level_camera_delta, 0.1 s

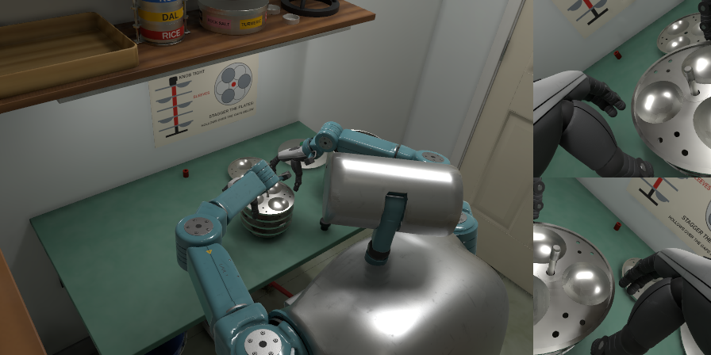R 110 920 1152, -10 99 -13, -77 0 64, 75, tips 15 2 124, 21 92 125, 4 92 125. L -10 918 1021, 11 99 9, 70 -1 -72, 75, tips 15 -2 124, 21 -91 125, 4 -92 125. Base. Camera 1042, 4 62 78, 100 -6 0

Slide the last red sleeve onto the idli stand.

R500500500500500500484t500511500i500489500m500491500 L498497493500503500494t500493500i500504500m500502500 B500500500
